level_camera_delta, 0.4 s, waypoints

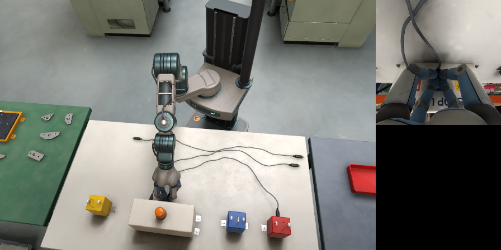R -151 1032 280, -6 83 -55, 64 -39 -66, 5, tips 0 -15 154, 14 0 154, 0 9 157, -8 0 157. Base. Camera 1100, -6 85 52, 100 7 0

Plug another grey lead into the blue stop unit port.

R500499495495500501495t500527481i460500464m500454453r545500454 B500500500
